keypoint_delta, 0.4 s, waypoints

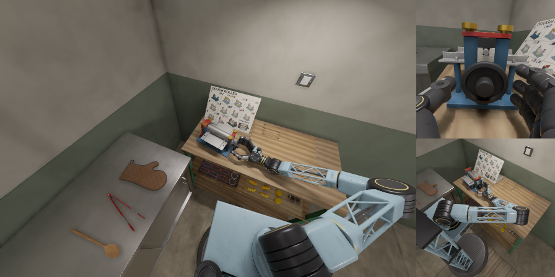R 225 827 580, -82 -2 57, 57 0 82, 101, tips 0 -65 176, 30 59 178, 0 60 178, -30 60 178. Base. Head 17 52. Camera 1768, 1 79 62, 100 -1 0

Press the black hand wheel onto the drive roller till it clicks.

R540474473502500504497500497t500502500i500500500m500500500r500500500 B500500500 E499500
